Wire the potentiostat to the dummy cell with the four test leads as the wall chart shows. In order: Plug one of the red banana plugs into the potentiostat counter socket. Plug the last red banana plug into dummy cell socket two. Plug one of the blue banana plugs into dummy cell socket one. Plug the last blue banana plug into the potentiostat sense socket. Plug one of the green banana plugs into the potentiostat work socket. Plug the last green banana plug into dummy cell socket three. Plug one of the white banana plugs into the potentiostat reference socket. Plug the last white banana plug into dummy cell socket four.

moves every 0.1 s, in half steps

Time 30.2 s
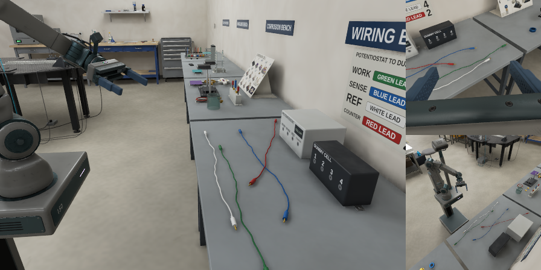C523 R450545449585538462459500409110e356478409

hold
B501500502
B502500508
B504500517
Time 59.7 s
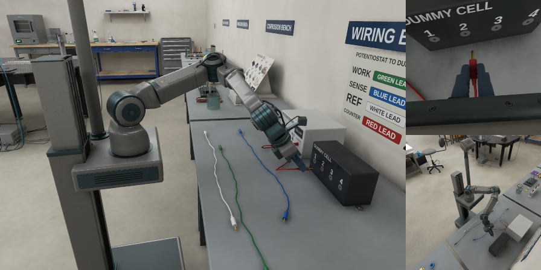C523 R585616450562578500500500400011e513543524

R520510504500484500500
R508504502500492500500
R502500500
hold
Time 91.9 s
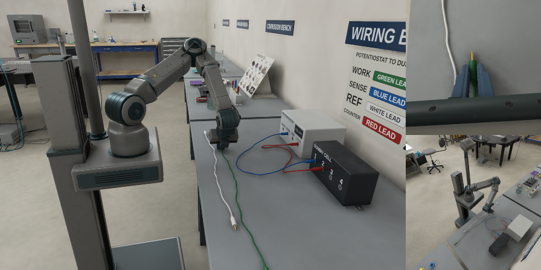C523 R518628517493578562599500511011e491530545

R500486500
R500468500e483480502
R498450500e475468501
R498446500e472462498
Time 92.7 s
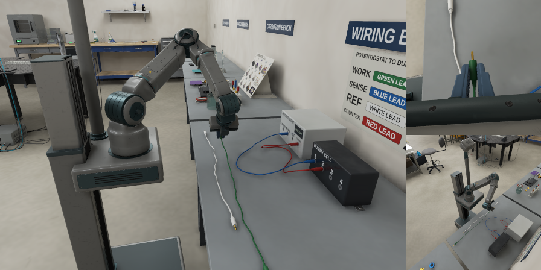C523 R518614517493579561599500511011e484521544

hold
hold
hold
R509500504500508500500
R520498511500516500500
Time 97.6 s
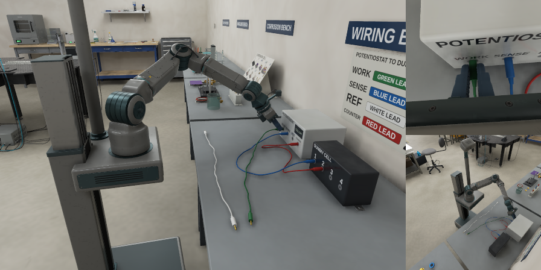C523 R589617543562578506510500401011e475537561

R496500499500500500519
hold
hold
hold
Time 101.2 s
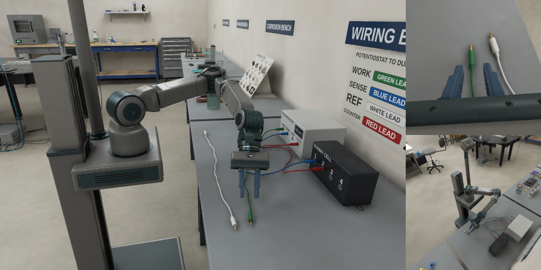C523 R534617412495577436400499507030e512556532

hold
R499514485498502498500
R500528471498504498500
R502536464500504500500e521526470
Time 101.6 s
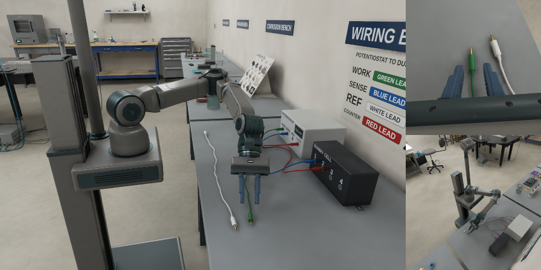C523 R534621408495577436400500509030e514558530

R503534468500502500500e519524471
R501526478e513518480
R499518487
R499516494
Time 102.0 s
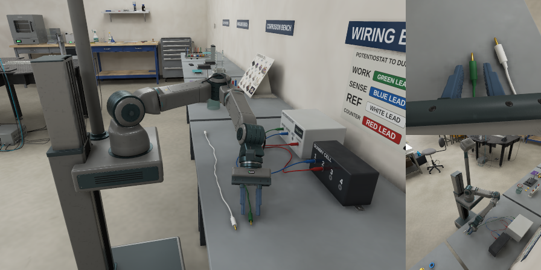C523 R534626404494577436400500510030e517562525

R501514496
hold
R500502500500502500500
R500500500500502500470
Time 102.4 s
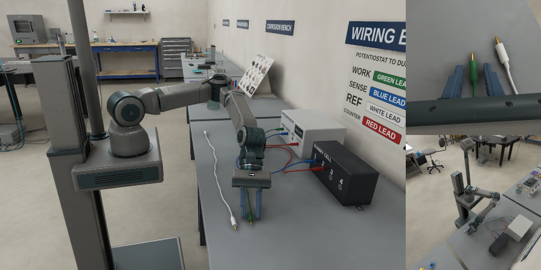C523 R534628404494576436401500510030e517563524

hold
hold
hold
hold
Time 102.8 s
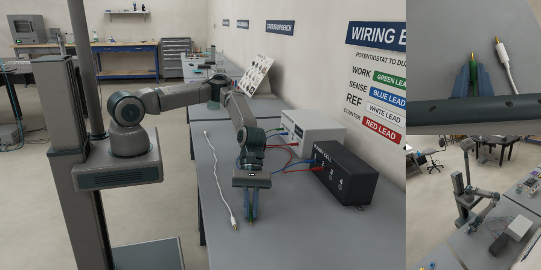C523 R534628404494576436401500510011e517563524

hold
R500498500
R498484500
R498468500
R500452500
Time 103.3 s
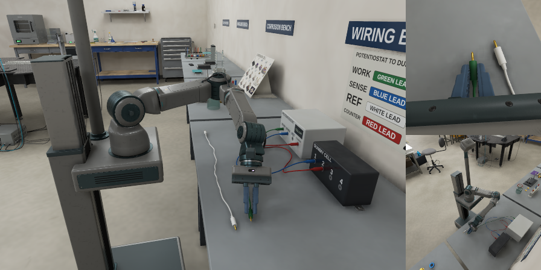C523 R534623404494577436401500510011e517561525

R500444500
R500452500
R500468500
R500484500
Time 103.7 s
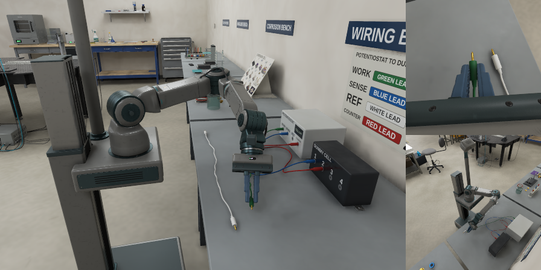C523 R534614404494577436401500510011e516556525

hold
hold
R500500500
R502500500500498500500
R507498504500492500500
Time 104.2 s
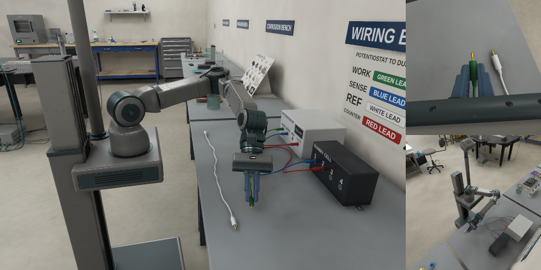C523 R534614404494576436400500509011e515556525

R516498510500486500500
R527498516500476500500
R535496520500468500500
R538496521500464500500e484454507
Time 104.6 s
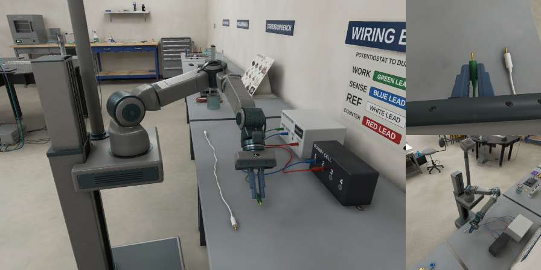C523 R540614407507577436401500490011e513549527

R542496524500462500500e485454503
R543496526500460498500
R541496526500462498500
R541496526500462500500
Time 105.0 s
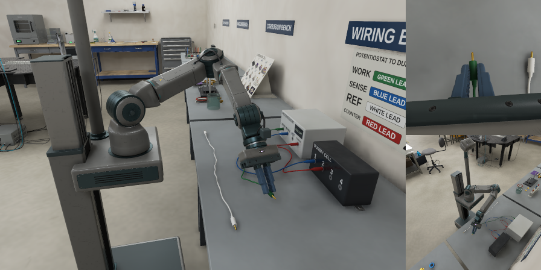C523 R549613413525576440407500462011e510539526

R543496528500460500500e491474494
R543496528500460500500
R541494528500460500500
R541496528500460500500
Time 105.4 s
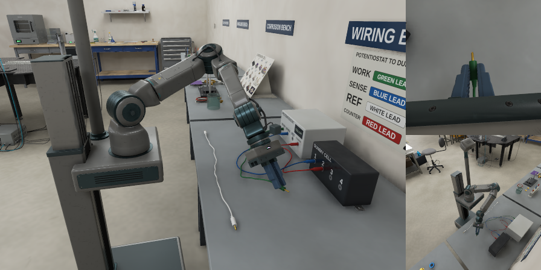C523 R559612419541577450422500437011e508534526

R541496528500462500500e504506499
R541496528500462500500
R541496529500460500500
R539496529500460500500
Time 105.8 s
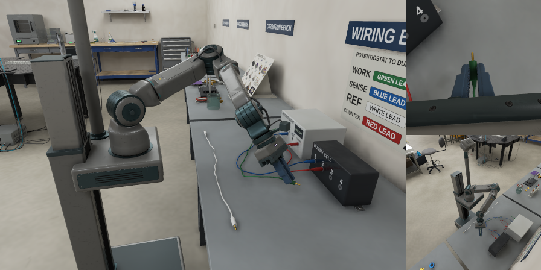C523 R567611425553577464444500417011e509535524

R539498529500462500500
R539500527500462498500e512510484
R538500525500460498500
R536502524500460500500
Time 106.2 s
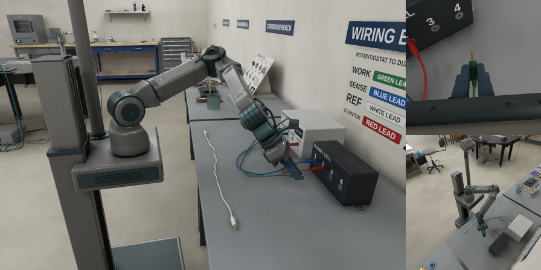C523 R576611431561576480470500405011e512536521

R536502522500462500500
R540506523500464500500
R546512523500468500500
R551516519500470500500
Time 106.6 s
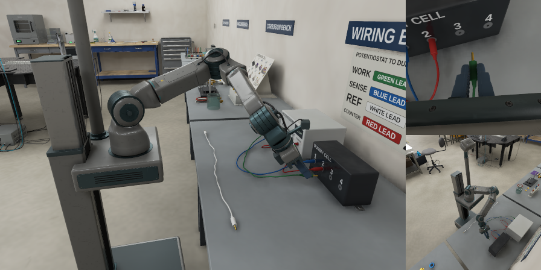C523 R585613436564577496495500400011e515537515

R551520518500470500500e521528468
R543518511500476500500
R531516507500484500500
R516508503500492498500
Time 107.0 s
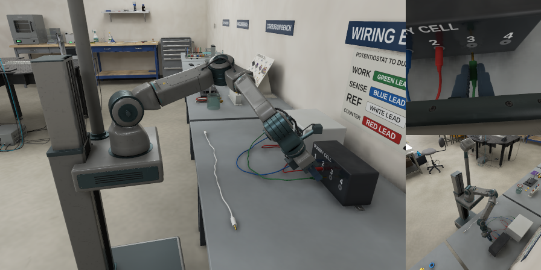C523 R593617438564577506510500400011e518542509

R504502501
R500498500500500500500
hold
R500500500
R500500500
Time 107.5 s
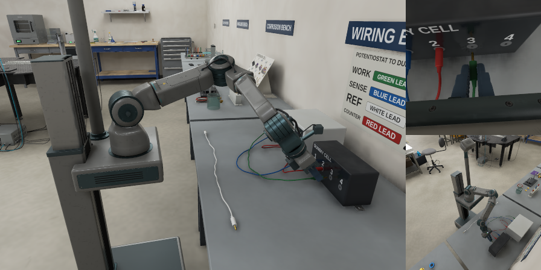C523 R593617438564577507511500401011e519543508

R508500500
R516502500
R520502502
R520500502
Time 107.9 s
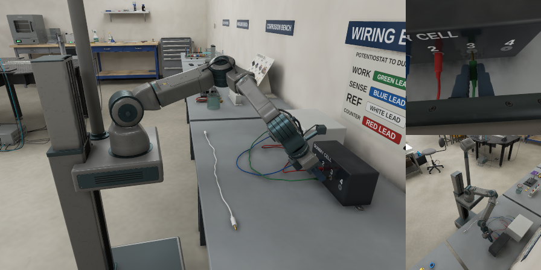C523 R596617438564577507511500401011e519544508

R518500502
R520500502
R522500503
R522502503
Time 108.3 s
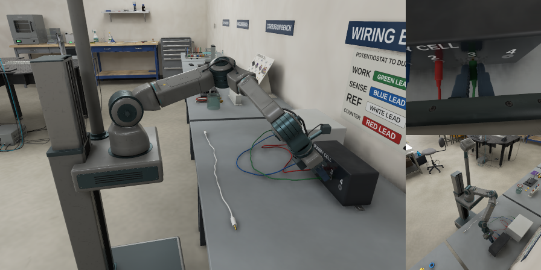C523 R599617439563577507511500401011e520544507

R520502502
R512502501
R504502499
R498502500
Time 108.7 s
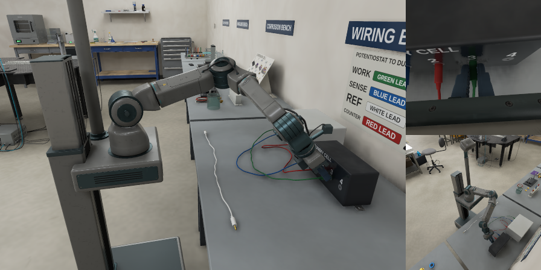C523 R600617439563577507511500401011e520545506

R496500499
hold
hold
R498500502500500500519
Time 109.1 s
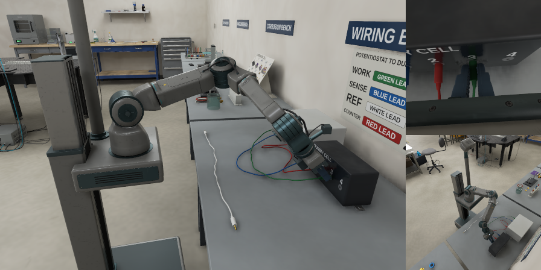C523 R600617439564576507511500401011e520544507

hold
R498500500
hold
R492490498500498500500
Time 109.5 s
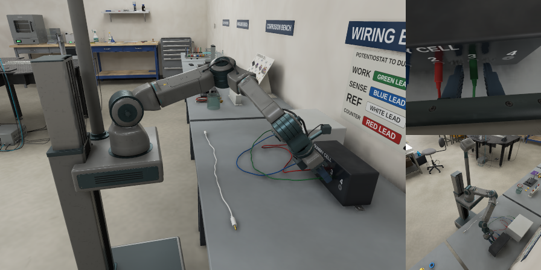C523 R600617439564576507511500401030e520544507

R478472499502494500500
R459458509502488500500e488470510
R439454527500480500500
R431464554500474500500
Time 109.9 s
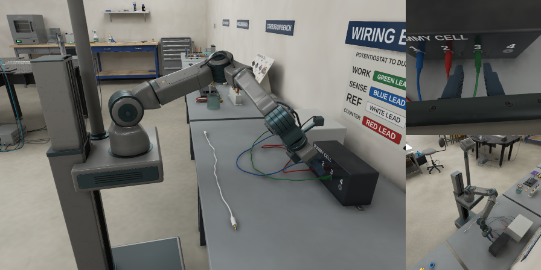C523 R593611440564576511517500401030e517538509

R428482574500468502500
R429496589502466502500e470470545
R430502595502466502500e469476548
R430502595500464500500e467478548
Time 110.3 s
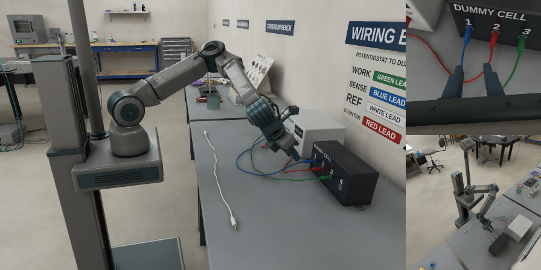C523 R576608459558577527541500409030e510531518

R430502593500464500500e463476545
R428502593500466502500e461476545
R428502595502466502500e459478546
R428502595502464502500e458480544
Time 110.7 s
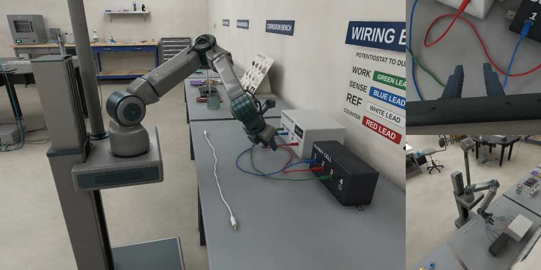C523 R561608478550577540563500422030e502525529

R428502593500464502500e453478545
R428502593500464500500e451480546
R428502593500466500500e449484546
R428502593502466502500e445484545
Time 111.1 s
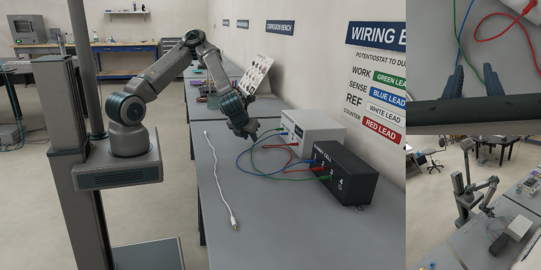C523 R546608498538577551580500440030e491521538

R426502592500464502500e441482542
R427502590500464500500e438484541
R427500590500466500500e432484538
R427502588500466502500e430486538
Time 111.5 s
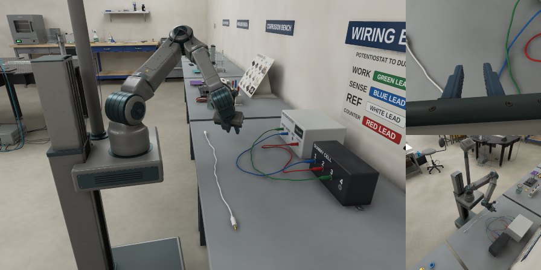C523 R530608517524577559593500463030e477518548

R427504588500466502500e429488535
R428508586502466500500e431494532
R430514585502466500500e436500531
R433522579500466500500e443506528
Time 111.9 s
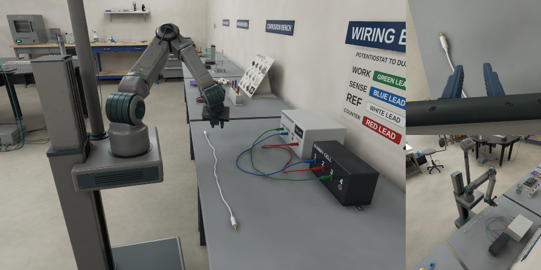C523 R516610534510577563599500484030e462516555

R439528573500466500500e451512528
R448528558500472502500
R464524543500480502500
R478514524500488500500
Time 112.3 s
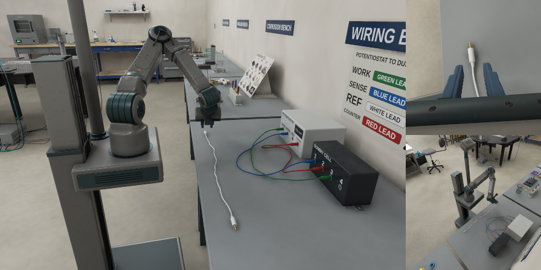C523 R503616549495578563600500508030e453519560

R492506508500494500500
hold
hold
R500500500
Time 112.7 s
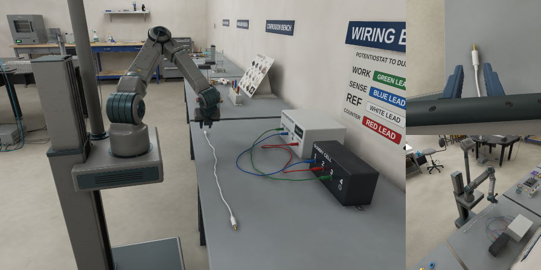C523 R502617550493578563599500510030e453519560

R500502502
R501516515
R500530527500498500500
R501538533e497532522
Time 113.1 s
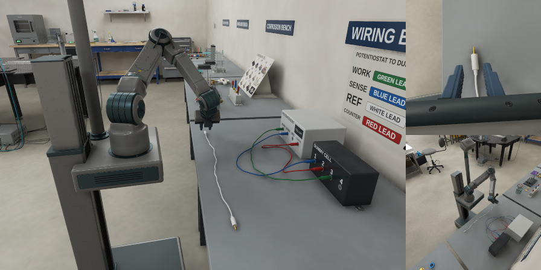C523 R502620553493578562599501511030e453521562

R501536533500498498500e498534520
R499530522e499524514
R499520512e503516507
R501516504e505514507
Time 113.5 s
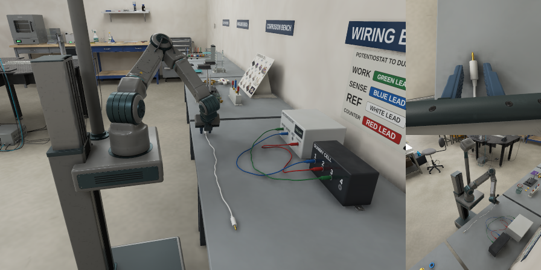C523 R502627558493578563599500512030e453527565

R501514504
hold
hold
R500502500500500500470
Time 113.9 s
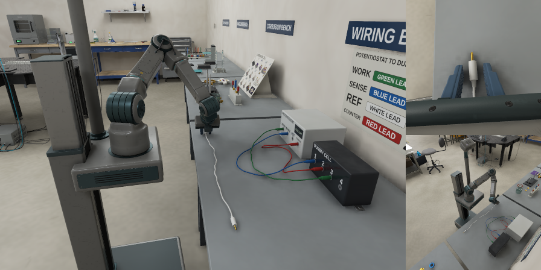C523 R502628558493578563599500512030e453528566

hold
R500504500
hold
R500494500
R500478500
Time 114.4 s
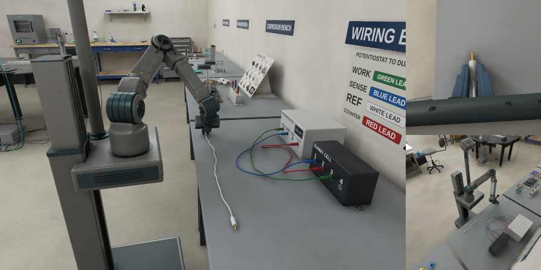C523 R502628558493578563599500512010e453528565

R500460500
R498446500e476462480
R500448500e475464482
R500460500e481472485
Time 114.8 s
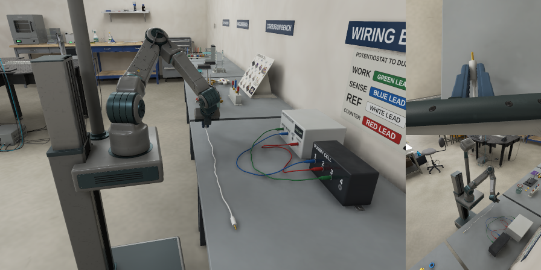C523 R502618558493578563599500512010e448520562

R500476500
R500490498
hold
R500500500
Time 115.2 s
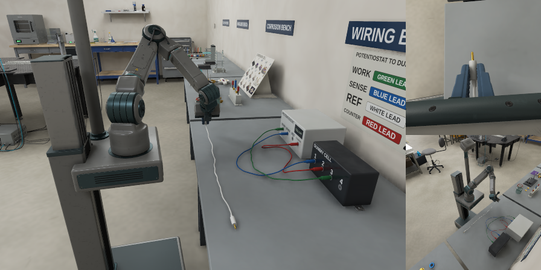C523 R502615558493578563599500512010e447518561

hold
R507498497500504500500
R519498490500510500500
R535498479500518500500
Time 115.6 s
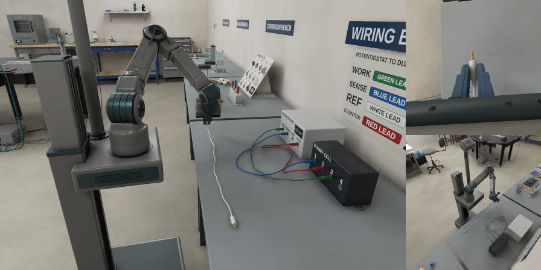C523 R505614557496578563600500507010e448517560

R552498470500528500500
R563496465500534500500e531508497
R566496461500536500500e531510499
R568496460500538500500e531508497
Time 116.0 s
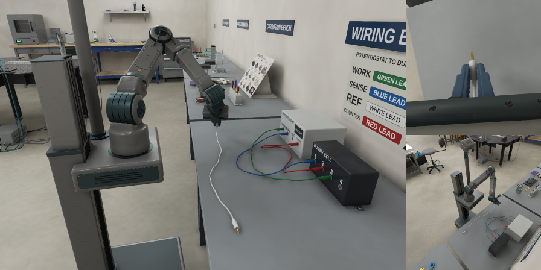C523 R518614549511578562598500482010e454519560

R568496460500538500500e530506494
R568496460500538500500e528506494
R568496460500538500500e526508495
R569496458498538500500
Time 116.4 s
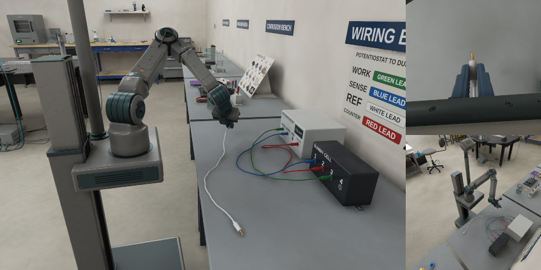C523 R531613542526578557591501458010e461520558

R567496457498538500500
R567494457500538498500
R567494457500538498500
R567496457500538500500e522514501
